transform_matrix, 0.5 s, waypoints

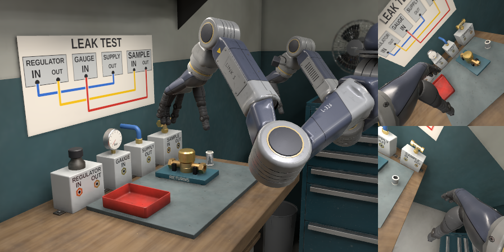R 552 -85 184, 0 0 -100, 100 0 0, 96, tips 15 -12 123, 21 106 124, 4 106 125, -13 107 122, -28 104 102. L 481 378 225, 0 0 -100, -100 0 0, 96, tips 15 12 123, 21 -106 124, 4 -106 125, -13 -107 122, -28 -104 102. Base. Camera -164 1047 427, 68 -70 -22, -72 -69 -2
right matrix: 0.000 1.000 -0.004 0.552 1.000 0.000 -0.004 -0.085 -0.004 -0.004 -1.000 0.184; gripper: 0.096; thumb: 0.015 -0.012 0.123; index: 0.021 0.106 0.124; middle: 0.004 0.106 0.125; ring: -0.013 0.107 0.122; little: -0.028 0.104 0.102
left matrix: 0.000 -1.000 -0.005 0.481 -1.000 0.000 -0.004 0.378 0.004 0.005 -1.000 0.225; gripper: 0.096; thumb: 0.015 0.012 0.123; index: 0.021 -0.106 0.124; middle: 0.004 -0.106 0.125; ring: -0.013 -0.107 0.122; little: -0.028 -0.104 0.102
base: 0.000 0.000 0.000

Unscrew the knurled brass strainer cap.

right matrix: 0.000 1.000 -0.003 0.549 1.000 0.000 -0.003 -0.086 -0.003 -0.003 -1.000 0.185
left matrix: 0.000 -1.000 -0.003 0.479 -1.000 0.000 -0.002 0.376 0.002 0.003 -1.000 0.227
base: 0.027 0.022 -0.116
